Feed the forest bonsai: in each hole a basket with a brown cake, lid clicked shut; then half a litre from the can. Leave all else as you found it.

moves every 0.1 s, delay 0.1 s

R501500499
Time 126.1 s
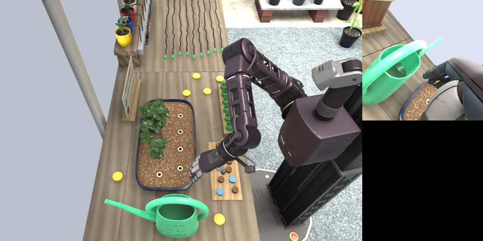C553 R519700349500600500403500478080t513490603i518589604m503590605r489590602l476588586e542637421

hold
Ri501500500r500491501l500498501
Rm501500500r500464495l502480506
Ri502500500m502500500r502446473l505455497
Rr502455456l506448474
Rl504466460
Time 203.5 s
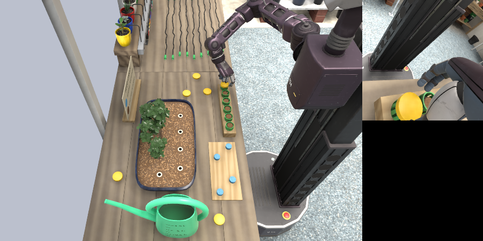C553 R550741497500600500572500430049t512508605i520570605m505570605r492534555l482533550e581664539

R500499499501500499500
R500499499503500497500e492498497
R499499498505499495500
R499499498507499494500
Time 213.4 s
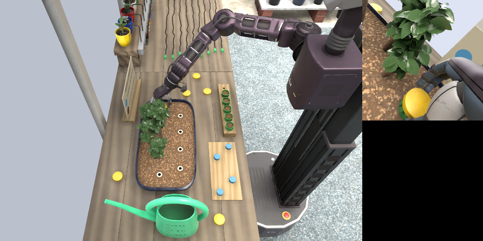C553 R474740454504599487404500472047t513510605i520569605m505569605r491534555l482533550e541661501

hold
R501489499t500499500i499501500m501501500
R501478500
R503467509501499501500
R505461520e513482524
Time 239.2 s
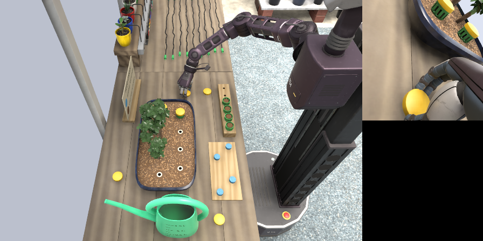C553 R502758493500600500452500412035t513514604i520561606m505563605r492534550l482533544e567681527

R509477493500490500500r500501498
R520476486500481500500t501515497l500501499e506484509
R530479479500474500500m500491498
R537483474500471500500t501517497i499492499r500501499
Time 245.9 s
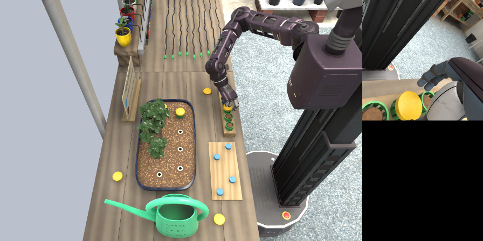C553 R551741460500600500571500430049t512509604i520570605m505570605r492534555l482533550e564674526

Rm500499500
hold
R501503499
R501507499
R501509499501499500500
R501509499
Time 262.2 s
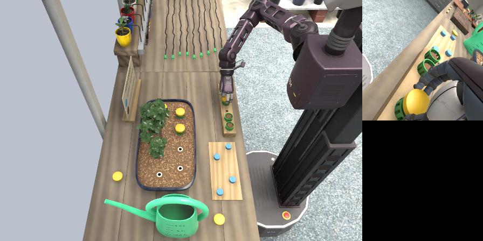C553 R551745472500600499501499400034t513515605i521560605m505563605r491536547l482535543e585669539

R500504499t500504500i500498500m500498500
Rt500499500i500501500m500501500
Rt500497500i500503500m500503500
Rt500495500i500505500m500505500
Ri500507500m500506500r500500503l500500502
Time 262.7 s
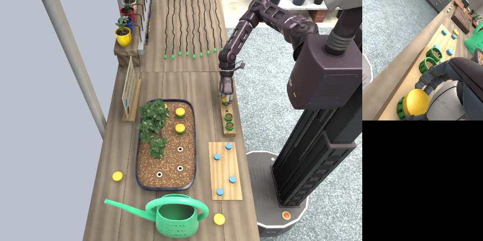C553 R551746472500600500501500400039t513512605i521563605m505565605r491536547l482535543e584670539

Rt500498500i499505500m500503500r500499503l500499502
Rr500498506l501498505
Rt500501500r500500504l500499503
Rr500500503
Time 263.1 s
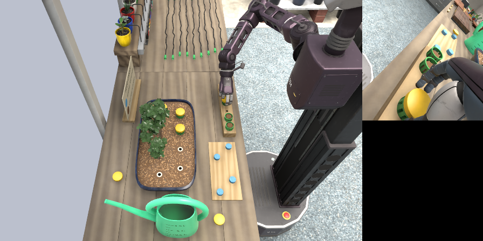C553 R551746472500600500501500400046t513510605i520568605m505569605r492534552l482533547e584670539

Rr500500502l500500501
Rr500500502l500500501
hold
Rr500500501l500500501
R500496499t500501500i500499500m501499500l501500502
R499490499r500499501
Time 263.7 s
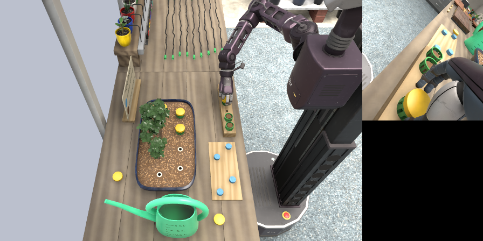C553 R551745472500600500501500400046t513510605i520568605m505569605r492534555l482533549e584670539

R499487500t500512500i500488500m500488500
R500489499i500488500m500488500
R501493499t500511500i500489500m500488500
R500496499t500507499i500497500m500496499
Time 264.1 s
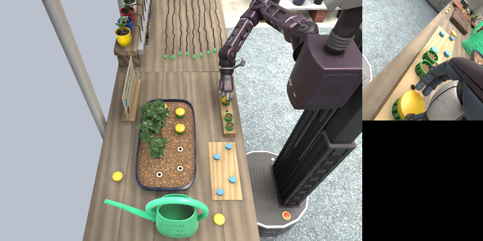C553 R551741472500600500502500400023t513521605i520557605m505557605r492534556l482533550e586668540

R500500499t502525491i499488496m499488495r500500498l500500498
R500503499t500507498i500496499m500496498r500500499l500499500
R500505499t502520492i499489497m500489496r500500498l500500499
R500507499t499488504i501505502m501505503r500500501l500500501
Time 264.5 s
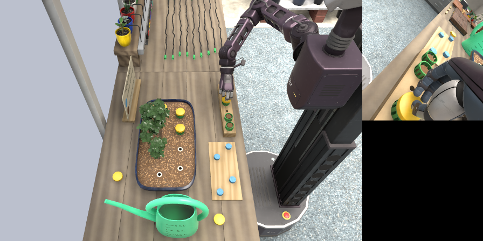C553 R550742472500600500501500400001t514536601i519549603m505549602r492534554l482533549e585668540

R500508499
R501508499m500507503
R501511500t499489503i500506502m500505502
R500513500t499489503i500502501m500505502
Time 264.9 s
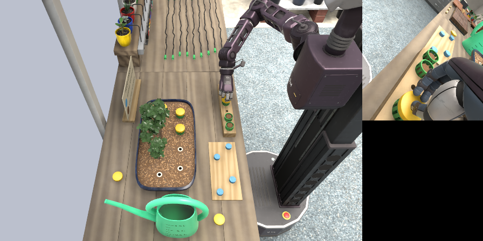C553 R550743471500600499501499400008t514531602i520554605m505551604r492534555l482533550e585669540

R500513500t499488503m500506502
R500514500t498487504i500499500m500506503
R500510500t498485504m500507503
R500505500t498484504
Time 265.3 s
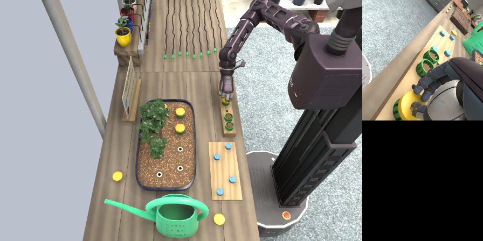C553 R550743471499600500501500400009t513531602i520555606m505551604r492534555l482533550e585669540

R500500501t499469502i500512500m499520502
R500497501t499462500i500515500m500517500
R500496501t499465497m500511499
R500495499t500494499m500502499
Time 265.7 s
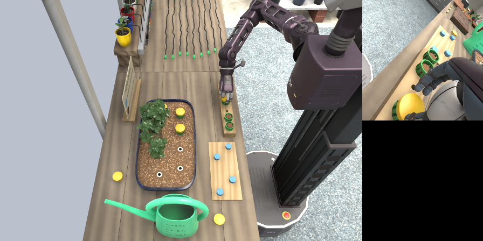C553 R550742472500600500501500400054t512501605i520566606m505571606r492534555l482533550e586669540

R500496498t500510500m500498499
Rt501515502
R500499499
Rt500504500
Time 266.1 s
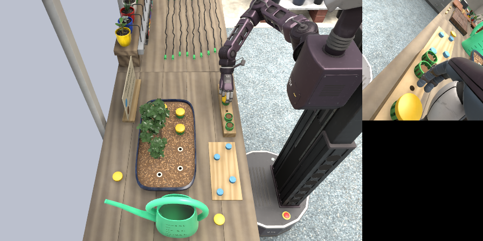C553 R550741472500600500501500400050t513507605i520569606m505570605r492534555l482533550e586668540

Rt500502500
hold
R501504498501500500500
R501508498
R501510499
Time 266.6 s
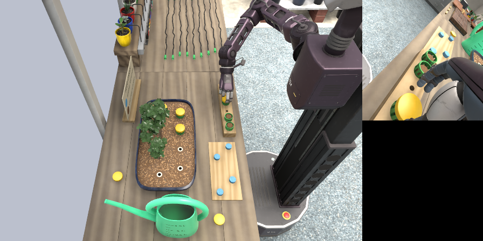C553 R551742472500600500501500400048t513509605i520569606m505570605r492534555l482533550e585669540

R500509499
R500507499
R500505499
hold
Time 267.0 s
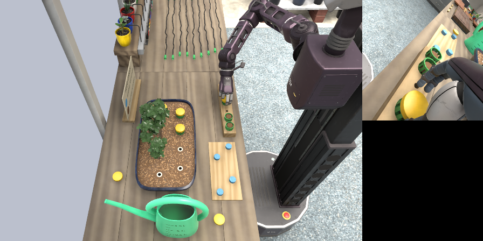C553 R550745472500600500501500400048t513509605i520569606m505570605r492534555l482533550e584670539

hold
hold
Rt500504500i500496500m500495500
hold
Rt500504500i500495500m500495500
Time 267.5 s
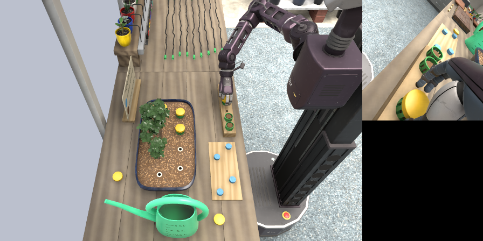C553 R551746472500600500501500400043t513511605i520567606m505567605r492534555l482533550e584670539

Rt500504500i500495500m500495500
Rt500504500i500494500m500495500
Rt500501500i500494500m500498500
Ri500498500
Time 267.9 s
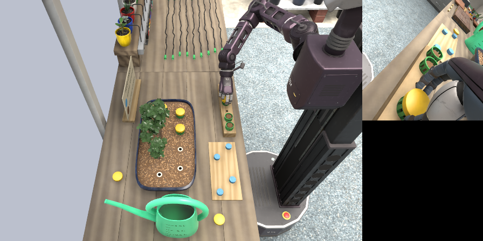C553 R551746472500600500501500400037t513513605i520562606m505563606r492534555l482533550e584670539

Rt500507499i499497499m500497499r500500499
Rt501515497i499494498m500494498r500500498l500500498
Rt501519496i499492498m500492498l501500498
Rr500500497
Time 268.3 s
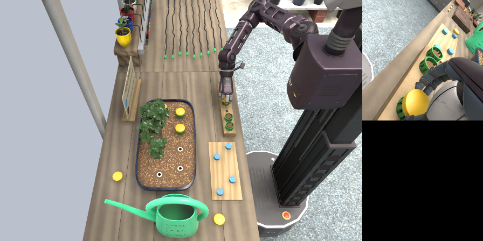C553 R551746472500600500501500400035t513514605i520561605m505563605r492534554l482533549e584670539

Ri499490498m500491498l501500498
Rt500514498i499491499m500492498r500500498
Rt500512498i499493499m500493498r500500498l500500498
Rr500500498l500500498
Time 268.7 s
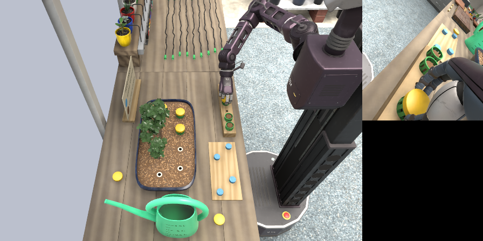C553 R551746472500600500501500400035t513514605i520561606m505562605r492533551l483533546e584670539

Rr500500498
R500499499r500500498l500500498
R500492499
R500484499
R500474499t501513498r500501499l500501499
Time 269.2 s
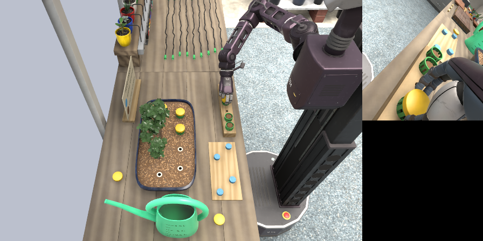C553 R550744472500600500501500400035t513514604i520561606m505562605r492533549l482533544e585669540

R501470499
R501478499
hold
Rr500501499l500501499
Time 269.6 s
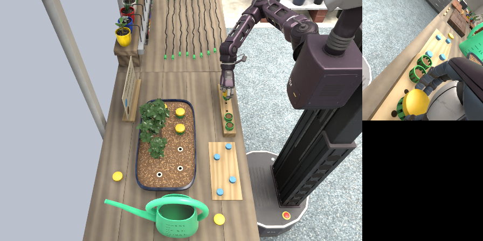C553 R551734472500600500501500400035t513514605i520561606m505562605r492534548l482534543e588666541

hold
hold
hold
R500491498500501500500r499501499
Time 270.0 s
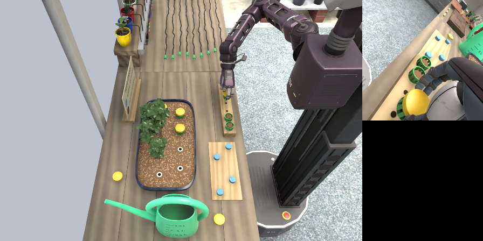C553 R551734472500600500501500400035t513514605i520561606m505562605r492535547l482535542e587666541

R497481496500503500500
R488475490500508500500
R478475482501513499500
R468477474501517499500e472497491
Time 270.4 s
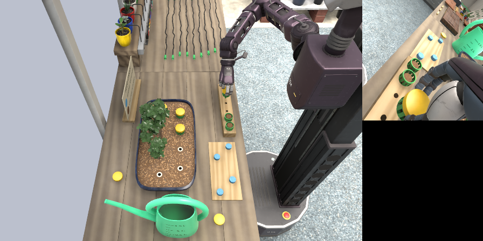C553 R546726468500600501491501400035t513514605i520561606m505562605r491536547l482535542e585665540

R464480470500518499500
R462484467500519500500
R463487464500519500500t501515497i499492498
R465490462500519500500t501516497m500492498
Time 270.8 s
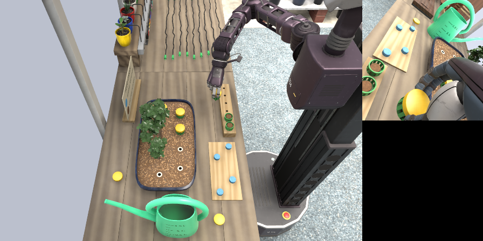C553 R532719455502600501466502406035t513514604i520561606m505562605r491536547l482535542e570665533

R466492461500519501500t502518497i499491498m500491498
R469495461501519501500
R471497460500519501500
R473500460500519501500
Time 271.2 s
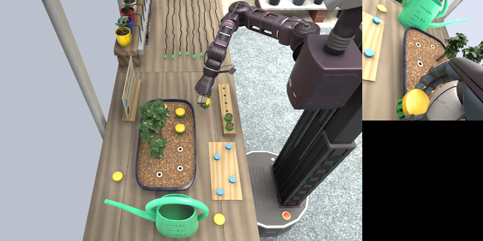C553 R519717440502600501443502418035t514514605i520560605m505562605r491536547l482535542e555667520

R475502461500518501500
R477503462500518501500e473508461
R478504463500519501500e476507460
R478505464500519501500
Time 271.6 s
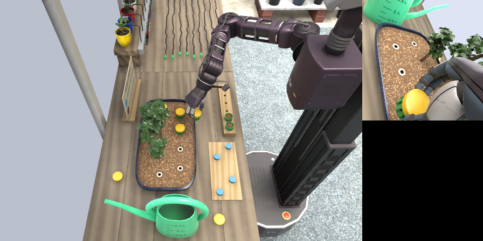C553 R509718424501600501424501435035t514514605i520560605m505562605r491536547l482535542e544670504

R479507464500519501500
R480507465500519501500
R481507466500519501500e486503456
R483507471500516501500t500518496e488495461
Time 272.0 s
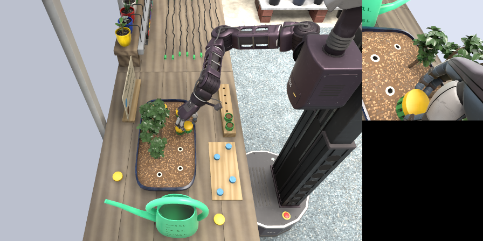C553 R499721408501600500408501460035t514514605i520560605m505562605r491536547l482535542e537674486

R486506476500514501500e490490465
R490504483500510501500e493491473
R493502489500507500500e496493482
R497501495t500512498i499494499m500494498
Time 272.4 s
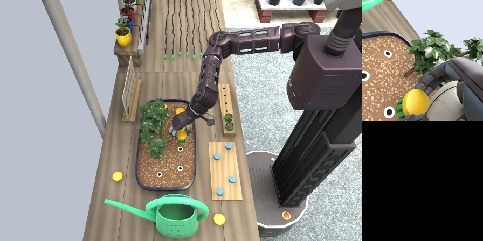C553 R495722402501600500404501472035t513514605i520560605m505562606r491536547l482535542e535670475

R500500498
R502500499500500501500
Rt500513498
hold
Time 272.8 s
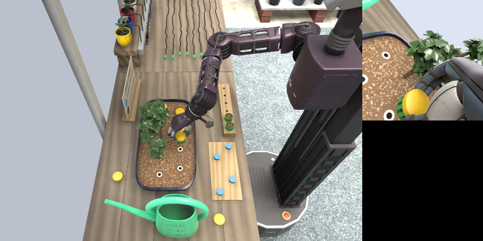C553 R495722402500600500404500473035t513514605i520561606m505562605r491536547l482535542e535670474

hold
R499508499
R498517499
R499522499
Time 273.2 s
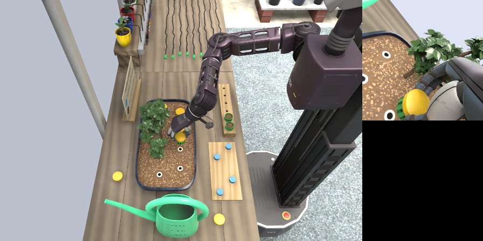C553 R495726402500600500404500473035t513514605i520561606m505562605r491536547l482535542e535672474

R500522500
R501521500
R501520500
R501517499
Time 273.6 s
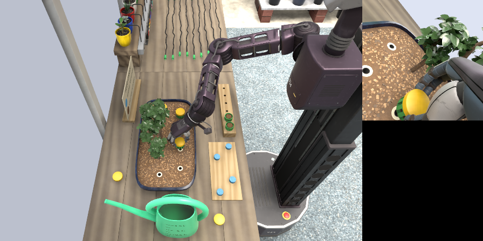C553 R494734402500600500404500472035t513514605i520561606m505562605r491536547l482535542e536677473

R501515499e501505497
R501511499
R501507500t500510499i500495499m500495499
R501503500t500503500i500498500m500498500
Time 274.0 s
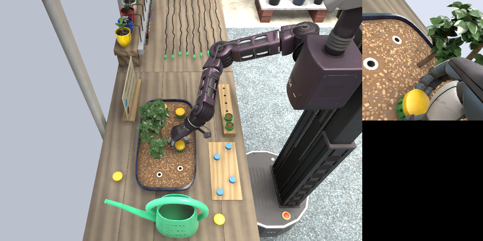C553 R494740402500600500404500473035t513513605i520561606m505562605r491536547l482535542e537679472

R501501499t500499500i500501500m500501500
Rt500497500i500504500m500503500
Rt500495500i500505500m500505500
Rt500495500i500508500m500506500r500499503l500499503
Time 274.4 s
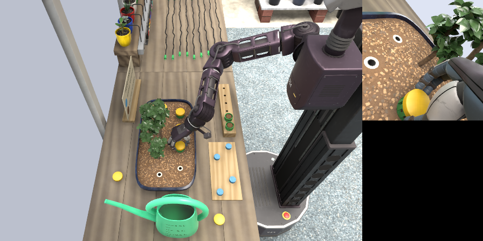C553 R494740402500600500404500473041t513510605i520564606m505565606r491536547l482535542e537680472

Rt500498500i500506500
Rt500501500i500503500m500502500r500498506l501498505
Rr500499503l500499502
Rl501498503
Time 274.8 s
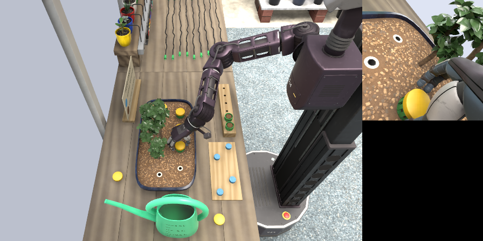C553 R494740402500600500404500473048t513509605i520569606m505569606r491534552l482533547e537680472

Rr500500502l501499502
hold
hold
Rr500500502l500500501
hold
R501499500
Rl500501501
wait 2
R501491499t500499500i500501500m500501500
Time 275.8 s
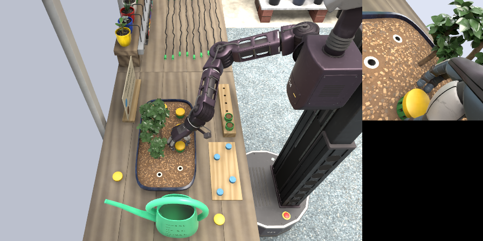C553 R495740402500600500404500473047t513509605i520569606m505569606r491534555l482533550e537680472

R502481500500501500500
R506469501500505499500
R512462503500509499500e494474504
R517457506500512499500e492459504
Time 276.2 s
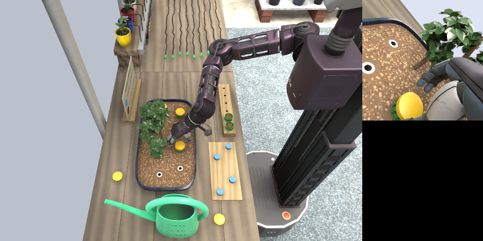C553 R496731403501600500403501477048t513509605i520570606m505570605r491534555l482533550e535673474

R520456508500513499500e493449505
R522456511500513499500e495444504
R522456513500513499500
R521457516500514498500e504439501
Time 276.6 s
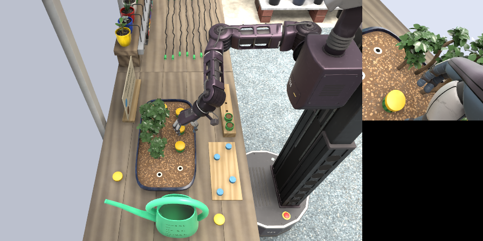C553 R504711407501600499400501496048t513509605i520570606m505570605r491534555l482533550e533654476

R519458518500514498500e510430501
R516458523500516499500e516429502
R513462526500516499500e520441505
R507469527501516499500e519452506
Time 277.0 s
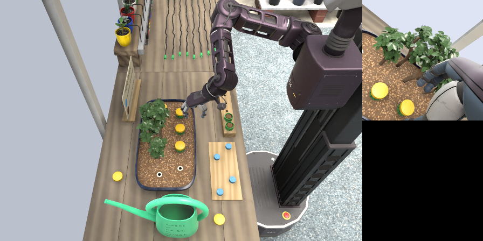C553 R510697415502600497401502514048t513509605i520570606m505570605r491534555l482533550e539628477

R502478525501513499500e517466506
R498486519501510499500e512478505
R498492513501507500500e508487503
R499496506e504493501
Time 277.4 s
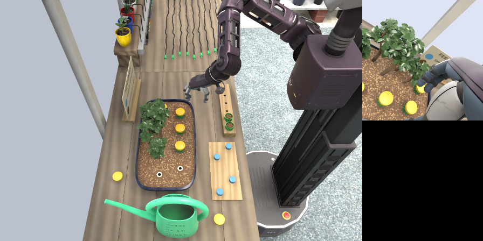C553 R510689424503600498405503531048t513509605i520570606m505570605r491534555l482533550e544617480

hold
hold
R501500499
hold
B502501503
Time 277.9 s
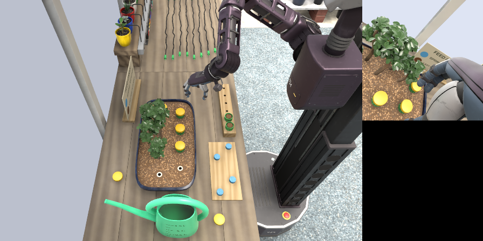C553 R510688426502600498405503532048t513509605i520570606m505570605r491534555l482533550e544617480

B510505513
B520510528
B531515543
B539519555
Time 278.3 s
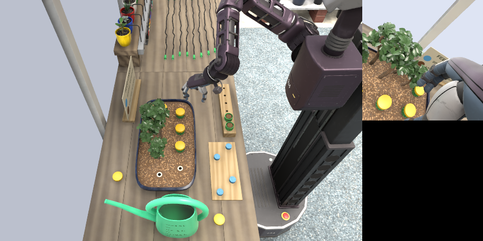C553 R506688417502600498404502527048t513509605i520570606m505570605r491534555l482533550e533617469

B546523563
B549526569
B551527572
B550527572
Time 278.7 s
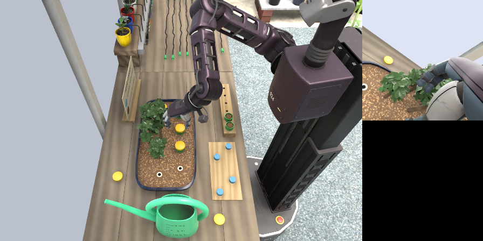C553 R490689381503600499400503508048t513509605i520570606m505570605r491534555l482533550e507617437

B548525569
B544522562
B537519552
B529515540
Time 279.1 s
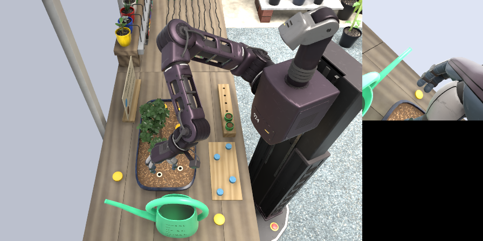C553 R482689339503600500401503486048t513509605i520570606m505570605r491534555l482533550e488617403

B518509526
B508503512
hold
hold
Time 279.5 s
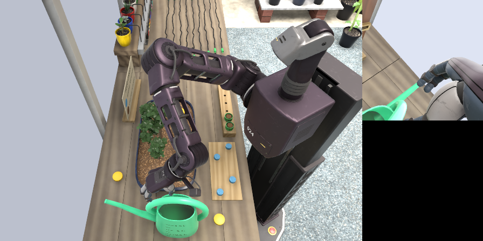C553 R482689329503600500402503481048t513509605i520570606m505570605r491534555l482533550e485616394

hold
hold
hold
hold
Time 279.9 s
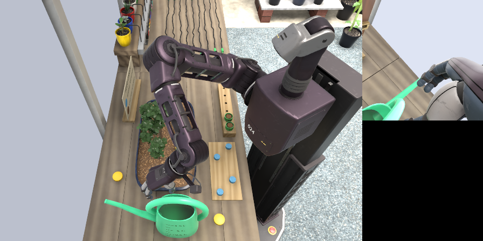C553 R482689330503600500402503482048t513509605i520570606m505570605r491534555l482533550e485617394

hold
R495500506500502500500e502495504
R487501512500505500500e504490508
R479504518500510501500e506487507
